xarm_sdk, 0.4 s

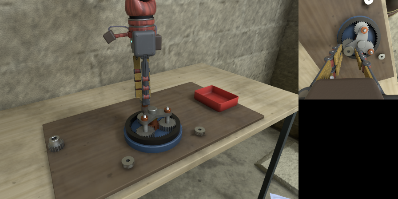R 603 -125 123, 1 0 -100, -62 78 0, 37. Base. Camera 349 308 367, 43 -78 -46, -88 -47 -3
arm.set_servo_cartesian([603.0, -124.5, 122.9, -179.8, 0.4, -141.4])
arm.set_gripper_position(237)
base.move(0.0, 0.0, 0.0)

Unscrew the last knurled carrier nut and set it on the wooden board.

arm.set_servo_cartesian([602.8, -124.6, 122.8, -179.8, 0.3, -155.3])
arm.set_gripper_position(153)
